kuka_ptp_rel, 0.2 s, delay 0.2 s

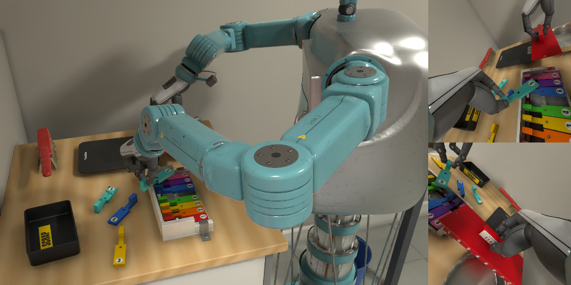R joints 81 29 -79 113 48 -78 59, 484 -38 105, 0 0 -100, 91 41 0, 8, tips 16 34 125, 24 57 125, 7 57 126. L joints 89 66 -90 116 76 -48 27, 479 221 106, -5 -13 -99, -87 49 -2, 0, tips 16 -35 124, 16 -57 126, 7 -44 66. Torso joints 329. Base. Camera 233 975 641, 10 -86 -49, -99 -12 0

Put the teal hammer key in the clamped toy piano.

R: GRIP(0.0)
L: PTP_REL {A1 -1.39, A2 -2.80, A3 1.74, A4 -3.41, A5 9.64, A6 -2.36, A7 -16.15}
L: GRIP(0.0)
